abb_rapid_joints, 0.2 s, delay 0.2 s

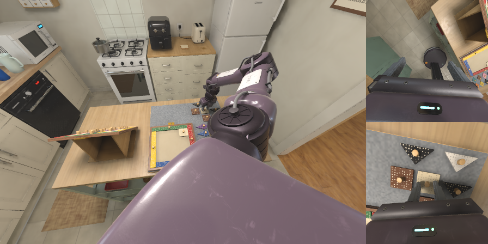R joints 65 89 -110 66 -38 14 -69, 307 -703 43, 14 -9 -99, -57 -82 0, 32. L joints 147 27 -137 90 -78 48 137, 510 222 452, 0 0 -100, 0 -100 0, 110. Torso joints 916. Base. Head -57 52. Camera 95 -65 719, 33 -51 -79, -84 -54 0
T_ROB_R: MoveAbsJ [65.2,89.1,-110.3,65.6,-37.5,13.6,-69.4], vmax, fine, tool0;
T_ROB_R: g_MoveTo 31.6;
T_ROB_L: MoveAbsJ [146.7,27.3,-136.9,89.9,-77.9,48.0,136.8], vmax, fine, tool0;
T_ROB_L: g_MoveTo 110.0;
Set_torso [915.8];
Set_base [0.0,0.0,0.0];
Set_head [-57.0,52.3];

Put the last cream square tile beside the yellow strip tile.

T_ROB_R: MoveAbsJ [64.1,88.2,-110.9,64.7,-35.8,14.1,-68.7], vmax, fine, tool0;
T_ROB_R: g_MoveTo 7.6;
T_ROB_L: MoveAbsJ [146.7,27.4,-136.9,90.0,-77.9,48.0,136.8], vmax, fine, tool0;
Set_base [-0.1,-0.2,0.0];
